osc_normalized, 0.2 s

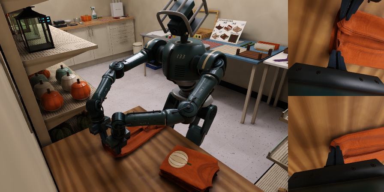R 600 -30 839, -3 21 -98, -100 -9 1, 3. L 592 79 839, 1 -21 -98, -100 -8 0, 3. Base. Camera 935 746 1551, -54 -69 -49, -76 64 -6

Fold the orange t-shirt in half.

[-0.047, -0.008, 0.137, 0.000, 0.000, 0.000, 1.00, -0.048, 0.004, 0.134, 0.000, 0.000, 0.000, 1.00, 0.000, 0.000, 0.000]
